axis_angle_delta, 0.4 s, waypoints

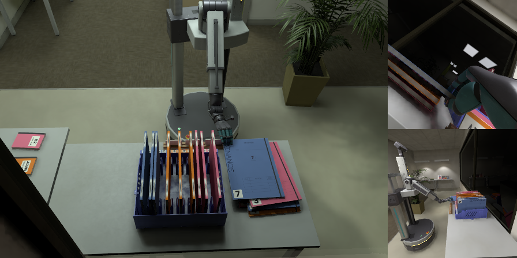R 719 -83 60, 84 -3 -54, 54 -1 84, 9, tips 17 37 122, 22 61 122, 3 61 122, -13 60 120, -27 76 108. Base. Camera 1644 -558 1359, -62 18 -76, 25 97 3

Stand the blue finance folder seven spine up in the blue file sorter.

position: 0.1 0.1 1.3; rotation: -0.99 0.08 0.12 3.7; gripper: 0.0; thumb: 0.3 2.3 -1.0; index: -0.1 -1.1 -0.3; middle: 0.0 -1.0 -0.5; ring: 0.1 -0.9 -0.2; little: 0.0 0.1 0.0
base: 0.0 0.0 0.0
